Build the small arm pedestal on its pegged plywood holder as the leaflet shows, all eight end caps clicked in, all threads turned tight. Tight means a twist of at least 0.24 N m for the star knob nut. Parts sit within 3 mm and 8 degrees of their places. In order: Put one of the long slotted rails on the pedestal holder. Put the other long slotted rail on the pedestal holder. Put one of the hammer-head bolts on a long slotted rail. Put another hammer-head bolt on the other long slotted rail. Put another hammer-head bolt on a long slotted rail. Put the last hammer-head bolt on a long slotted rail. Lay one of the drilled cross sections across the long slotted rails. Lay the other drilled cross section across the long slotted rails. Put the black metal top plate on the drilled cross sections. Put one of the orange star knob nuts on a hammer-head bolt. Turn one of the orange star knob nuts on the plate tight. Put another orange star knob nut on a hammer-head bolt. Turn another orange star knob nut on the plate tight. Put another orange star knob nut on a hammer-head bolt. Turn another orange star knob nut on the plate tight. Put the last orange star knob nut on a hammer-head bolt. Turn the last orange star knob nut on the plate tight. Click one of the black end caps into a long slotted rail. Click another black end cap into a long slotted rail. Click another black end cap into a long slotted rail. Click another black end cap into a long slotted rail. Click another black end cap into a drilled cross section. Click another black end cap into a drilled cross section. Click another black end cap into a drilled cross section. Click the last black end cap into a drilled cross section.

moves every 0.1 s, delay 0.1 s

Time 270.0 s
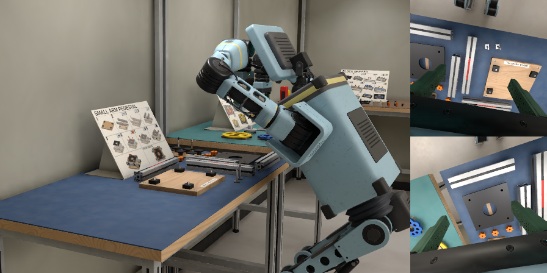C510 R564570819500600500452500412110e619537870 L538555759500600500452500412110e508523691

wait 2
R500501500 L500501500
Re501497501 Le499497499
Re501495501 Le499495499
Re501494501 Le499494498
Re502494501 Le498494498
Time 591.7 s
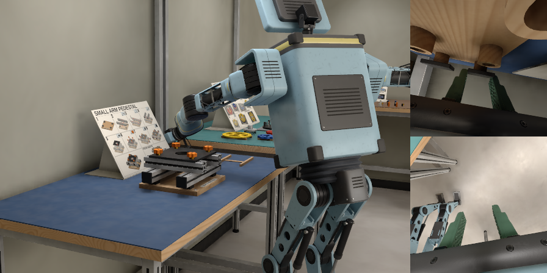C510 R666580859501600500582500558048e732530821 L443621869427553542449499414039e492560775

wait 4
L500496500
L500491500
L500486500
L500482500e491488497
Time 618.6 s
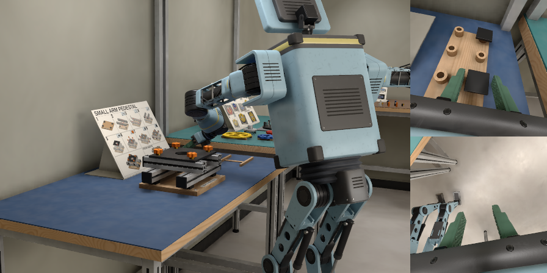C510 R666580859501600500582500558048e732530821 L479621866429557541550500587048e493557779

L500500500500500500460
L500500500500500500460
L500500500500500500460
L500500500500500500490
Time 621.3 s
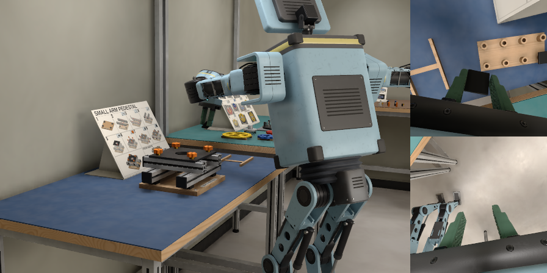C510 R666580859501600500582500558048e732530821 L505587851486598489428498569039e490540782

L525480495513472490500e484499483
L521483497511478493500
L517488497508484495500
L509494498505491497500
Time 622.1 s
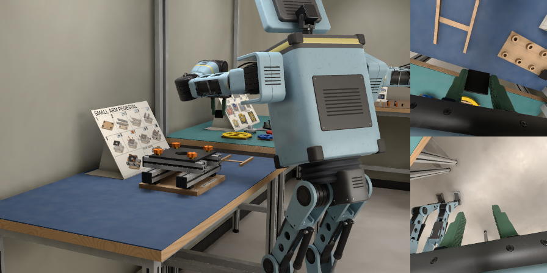C510 R666580859501600500582500558048e732530821 L517578848503600508405500532039e484540776

B499500507
B498499515
B497498524
B496498533
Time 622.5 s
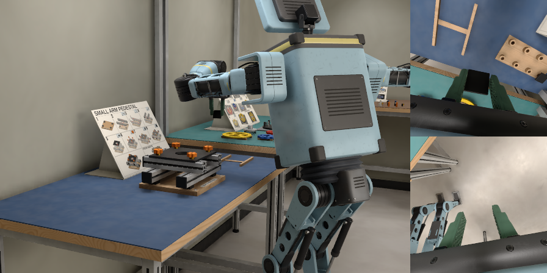C510 R661580861501600500579500561048e729530826 L513578844502600508404500528039e484540770

B496498539
B495497546
B494497553
B493496560
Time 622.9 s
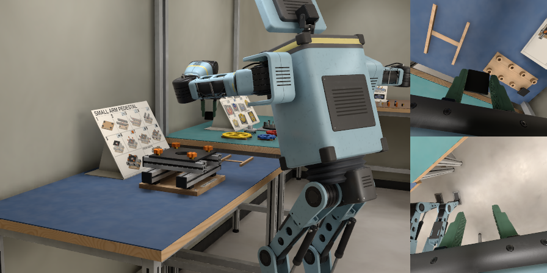C510 R646580866501600500570500572048e719530841 L502578828501600508401500514039e483540751

B493496564
B493496569
B492495573
B491495576
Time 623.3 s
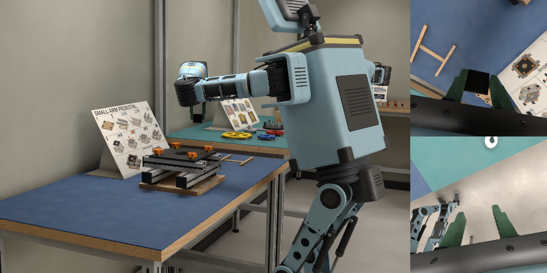C510 R623580870501600500553500585048e699530860 L490578802499600508400500493039e488540723

B491495579
B491495581
B491494581
B491494582
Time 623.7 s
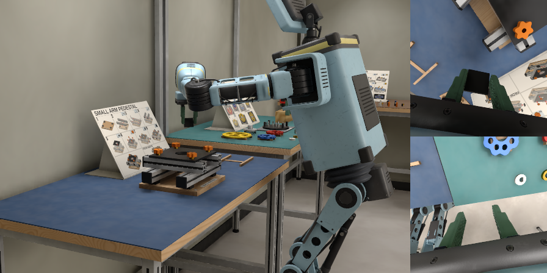C510 R595580867501600500531500595048e672530877 L483578769497600508405500469039e501540692

B492495581
B492495579
L499500500 B492495575
B492495573
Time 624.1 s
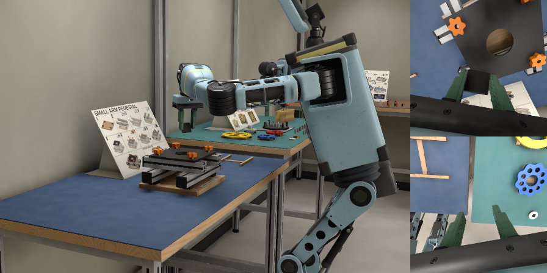C510 R570580859501600500507500600048e641530886 L484578736496600507415500447039e520540665

B492496569
B493496563
B494497557
B494497552
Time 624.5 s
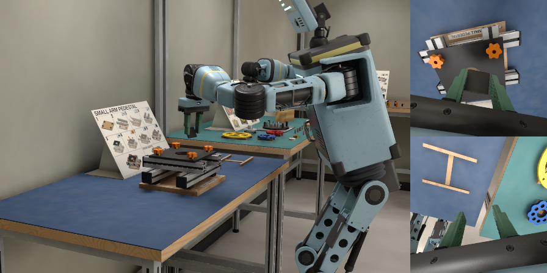C510 R549580845501600500485500599048e615530888 L492577708494600506429500430039e540540648

B495497546
B496497539
B496498531
B497499523
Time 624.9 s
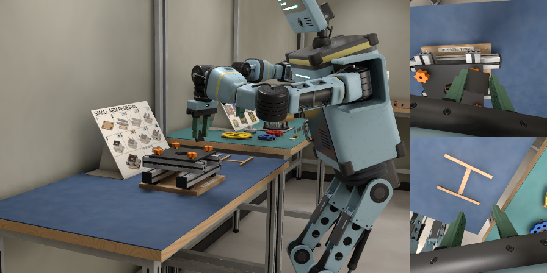C510 R540580838501600501475500597048e600530887 L498577695494600505437500423039e554540639

B498499515
hold
hold
hold
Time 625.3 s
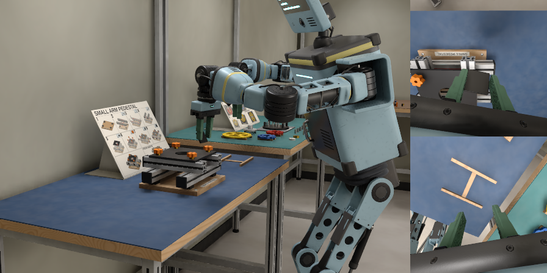C510 R538580836501600501473500596048e596530886 L500577692493600505439500421039e558540638

hold
hold
L502505502503498505500
L504512504507495510500
L508521506511492515500
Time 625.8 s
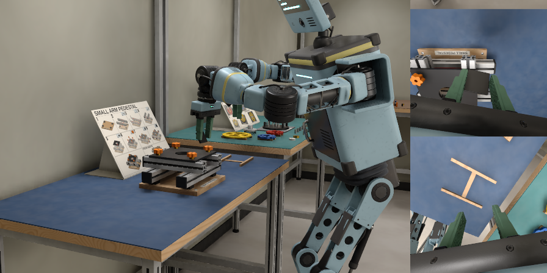C510 R538580836500600500473500596048e596530886 L500579693488599508441499420039e560543634

L510527507513490519500
L512534508513490520500
L513538508512491519500
L511533507508493514500
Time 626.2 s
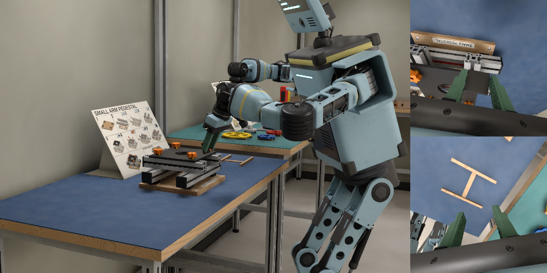C510 R538580836500600500473500596048e596530886 L505592696459589521453499412039e575558623

L508523504505496509500
L504513502503498505500
hold
hold
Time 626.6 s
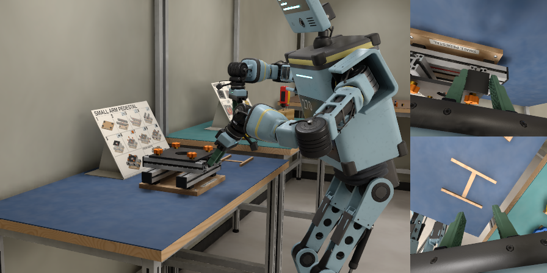C510 R538580836500600500473500596048e596530886 L508601697447582524459500409039e581564621

hold
L498506501499500499500
L497512501
L497515500
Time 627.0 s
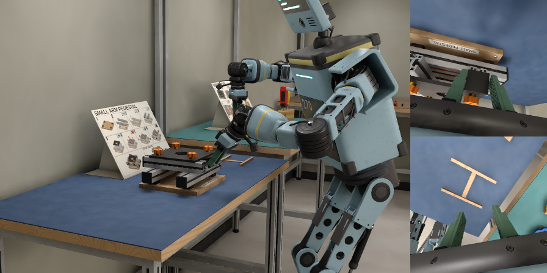C510 R538580836500600500473500596048e596530886 L507603698448582524458500409039e580565622

L497513500
L496508501499500500500
L495502502
L494499503
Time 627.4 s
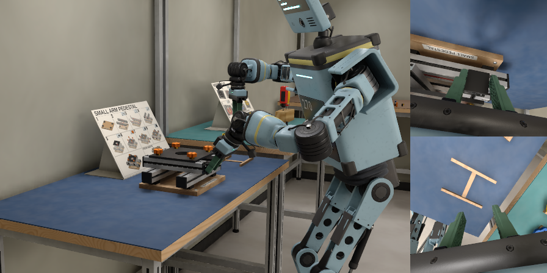C510 R538580836500600501473500596048e596530886 L505608698448582523458499409039e580566624

L494500503
L496500502
hold
hold
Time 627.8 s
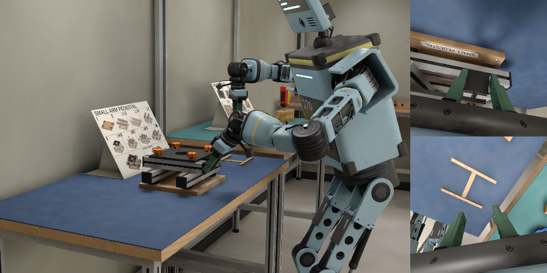C510 R538580836500600500473500596048e596530886 L504607699448582523458499409039e579566625

hold
L497500501e497496500
L495500502
L495501502
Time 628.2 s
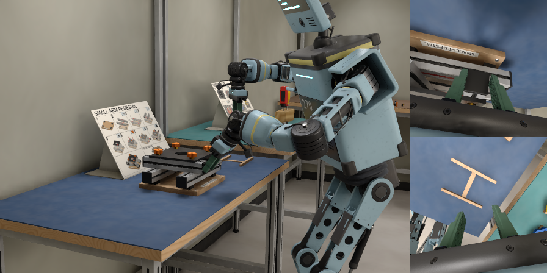C510 R538580836500600500473500596048e596530886 L503607699448583523458499409039e578565625

L494502502
L491503504
L488504505
hold
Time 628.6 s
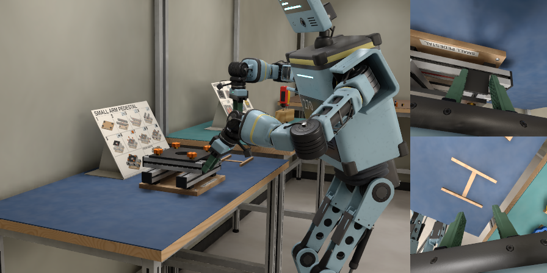C510 R539580836500600501472499596048e596530886 L503607699449583523458499409039e577565626

hold
L493503502
L497501501
L501499499
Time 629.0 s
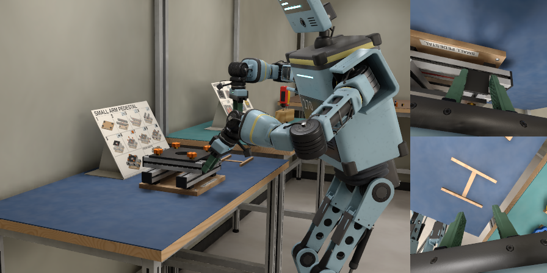C510 R539580836500600501473500596048e596530886 L502607699449583523458499409039e577565626

L504498498
L505498498
hold
hold
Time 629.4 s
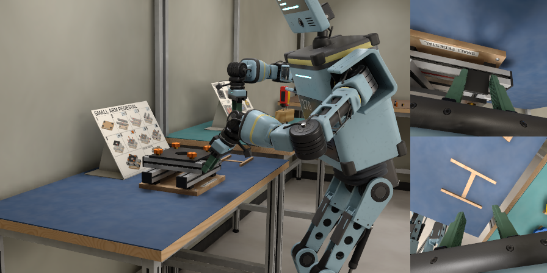C510 R538580836501600500473500596048e596530887 L503607699448582523458499409039e578566625

R485504507499505505500 L502499499
R468509515498511511500 L500500500500500499510
R454511521497516516500 L499500500499500499509
R444512526497519520500 L500499500
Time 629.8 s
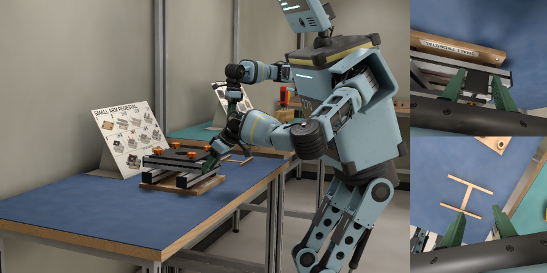C510 R526583842486599499487500599048e597530886 L503607699449583523458499409048e577565626

R441514529499519520500 L503494499
R442514530501517518500 L508486495500499500500
R442515529502515517500 L517479487498495495500
R442517529502514516500 L525475477497491490500
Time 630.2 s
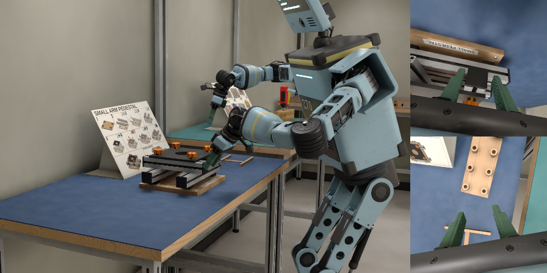C510 R500589854461592506513500599048e591529885 L507602696451585520461499408048e578563623

R444519529503513514500 L532476467496488488500
R445520530504513514500 L538478459496487486500
R446520529504513514500e462498485 L541481456497487486500e521477474
R446522529505513514500 L542482454497488487500
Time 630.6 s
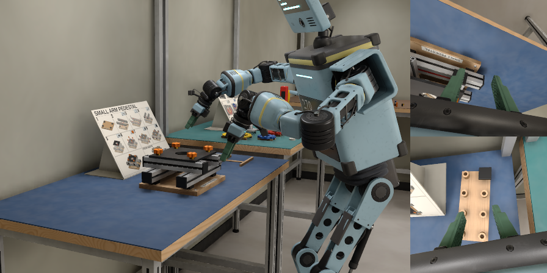C510 R476599867446582519532500595048e575529880 L522592680465593507479500402048e585554614

R447522529506513513500 L542483454498490488500
R451526527505512512500 L542484455499491489500
R458524522504509509500 L542486455499490489500
R469520516503505506500 L543487455499490489500
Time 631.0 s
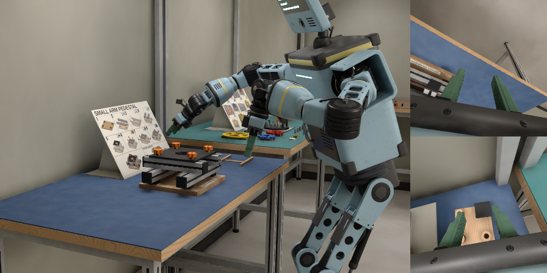C510 R455609879438571534548500588048e557534869 L540585660480598501494500400048e601545602

R484511508 L543488455500491489500
R495503503501501502500 L544489455500491489500
L544490455500491490500
L542492457501492491500
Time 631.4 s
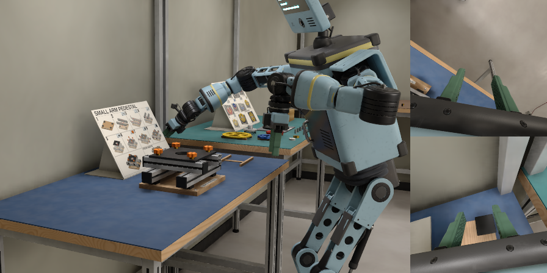C510 R451612881436568536550500587048e553537866 L562579638496600499509500400048e625533596

R500501499 L535496463501494494500
L526500472500497497500
L515501485
L505500495
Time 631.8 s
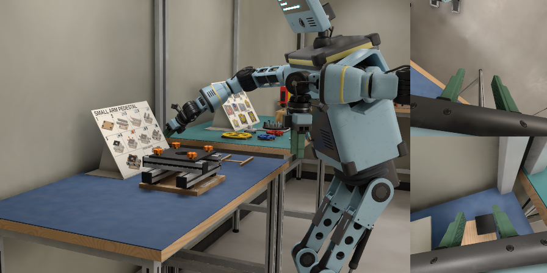C510 R451612881436568536550500587048e553537866 L571579628500600500513500401048e642523597

hold
hold
R502512501
R504523502
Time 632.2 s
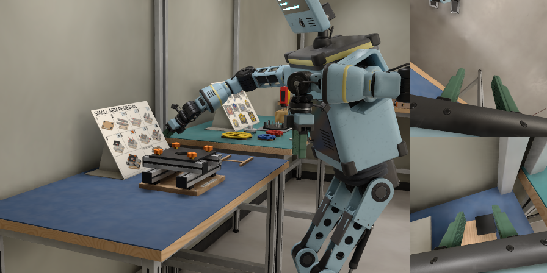C510 R451614881436568536550500587048e553538865 L571579628500600500513500401048e642523597

R504524502500500499500e494509493
R502517501
R500509499
hold
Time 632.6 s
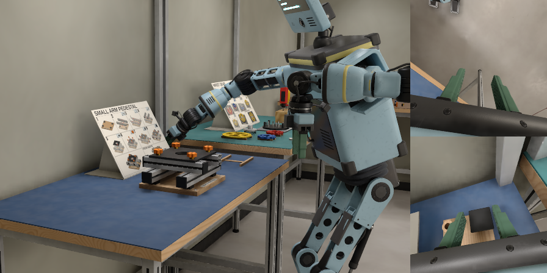C510 R452622881437568536550500587048e551541863 L571579628500600500513500401048e642523597

hold
R500500500500501500460
R500501500500501500460
R500501500500500500460
R501501500500500500490
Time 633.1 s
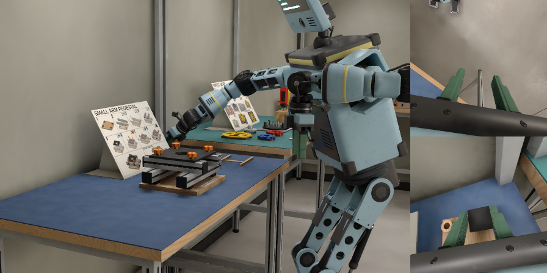C510 R452622881437568537551500586039e551541862 L571579628500600500513500401048e642523597

R501501500500500500490
R500501500500500500490
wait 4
R500497500
R500492500
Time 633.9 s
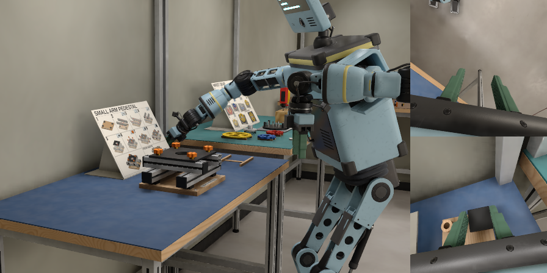C510 R452622881437568537551500586039e551541863 L571579628500600500513500401048e642523597

R500486501
R502483499
R509480491
R518480483499498499500
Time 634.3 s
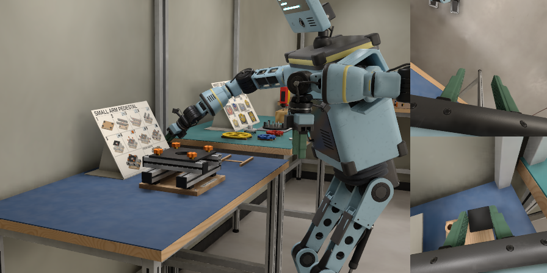C510 R453616881437568537551500586039e555537867 L571579628500600500513500401048e642523597

R527483472498488495500
R534489464496478490500e530482523
R535494462496473487500e526482518
R532497463496471485500
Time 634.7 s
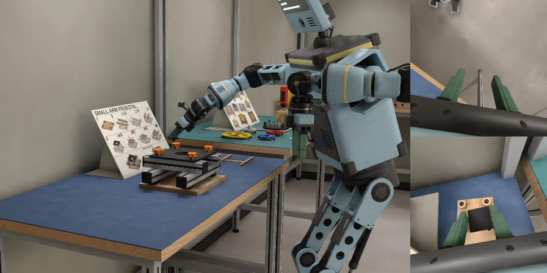C510 R466609868438575521530499595039e567530876 L571579628500600500513500401048e642523597

R531498464497469484500
R535498460499467483500
R538496456501465483500
R541496453504463483500
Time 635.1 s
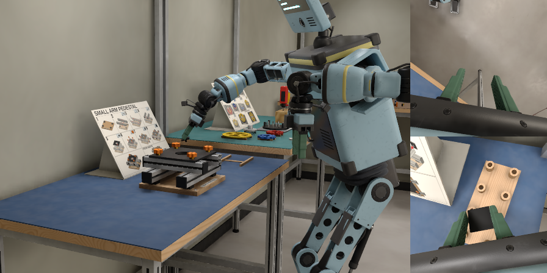C510 R483607849457590491477499597039e573527879 L571579628500600500513500401048e642523597

R545496451507462483500
R545496450509462484500
R542496450511464485500
R540496450513465487500e470488482
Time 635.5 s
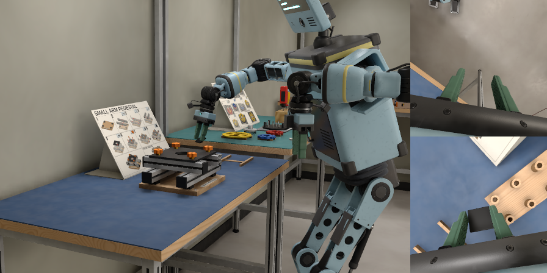C510 R500606830483598487433499575039e568525877 L571579628500600500513500401048e642523597

R538496450514465489500e466485478
R536496450515466491500e460486469
R534496450515466493500e456485460
R530496448516467496500
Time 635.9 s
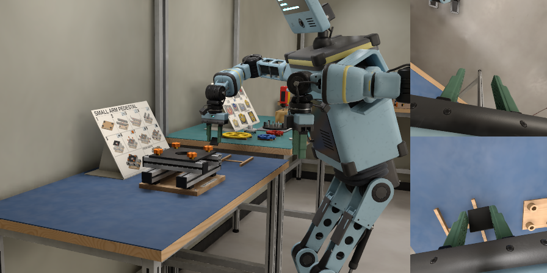C510 R516604808500600505405499531039e552519864 L571578628500600500513500401048e642523597

R527498448517467498500
R523496446516466500500
R519496444516466502500e461489418
R514496443516466505500e470490409
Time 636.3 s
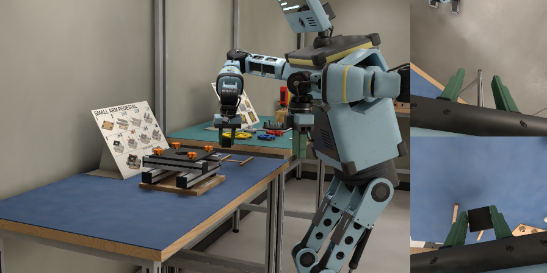C510 R528602782491595531404499473039e532514833 L571579628500600500513499401048e642523597

R509496441516466507500e481494407
R504497438514465509500e492498408
R499498437513465510500
R491498436511467511500
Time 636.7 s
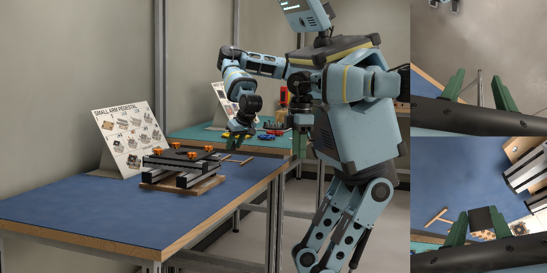C510 R530601755460583538431500427039e527512794 L571579628500600500513500401048e641523597

R485499438508472511500
R482501446505480508500
R481502456502488505500
R486502475500494503500
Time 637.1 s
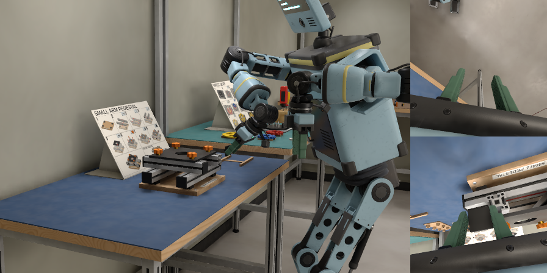C510 R524601733440574530456501410039e533515772 L571579628500600500513500401048e642523597

R494501492
R499500500
hold
hold
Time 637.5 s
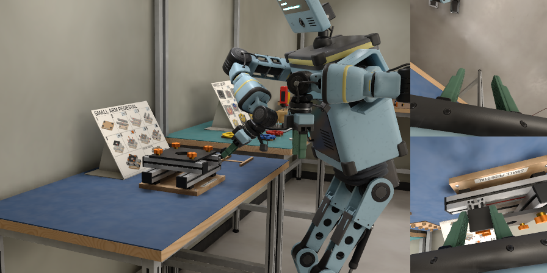C510 R522601729437573528459500409039e533515771 L571579628500600500513500401048e642523597

hold
R501507501
R502515501500501499500
R502518501
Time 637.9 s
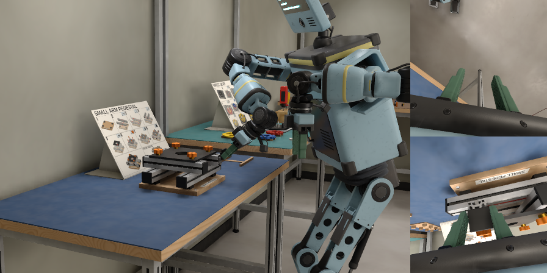C510 R523606729438574528458500409039e533517771 L571579628500600500513500401048e642523597

R501515502500500499500e497514503
R499510502499500499500e496513507
R496503502e496509508
R495500503e497504507
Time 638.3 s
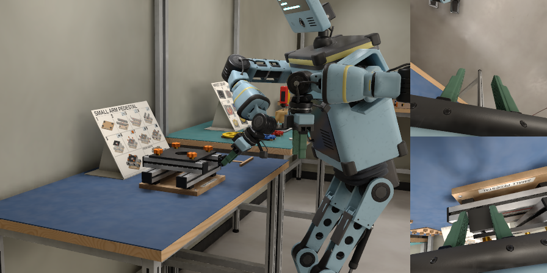C510 R522609730439574528458499409039e532522773 L571578628500600500513500401048e642523597

R495501503
R496500502
hold
hold
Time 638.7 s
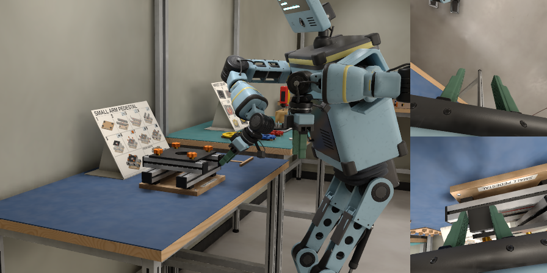C510 R520609731439574528458499409039e531523774 L571579628500600500513500401048e642523597

hold
R498500501
R495500502
R494501503
R495502502
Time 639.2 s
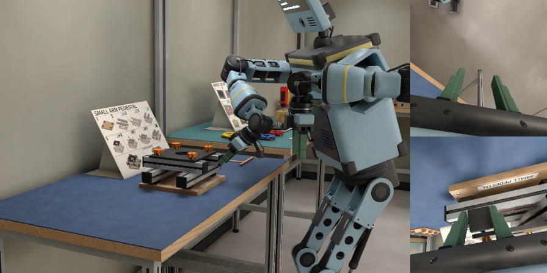C510 R519609731439574527458499409039e531522775 L572579628500600500513500401048e642523597

R491503504
R488504505
R487505506
R488504505
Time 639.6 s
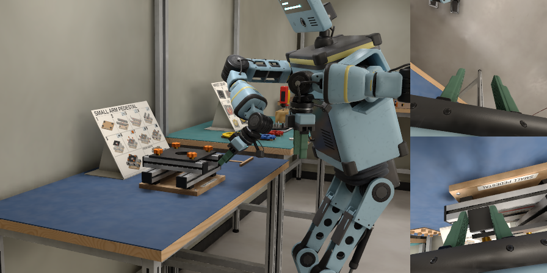C510 R519609731439575527459500409039e531522776 L572579628500600500513500401048e642523597

R493503503
R497501501
R502499499
R506498497
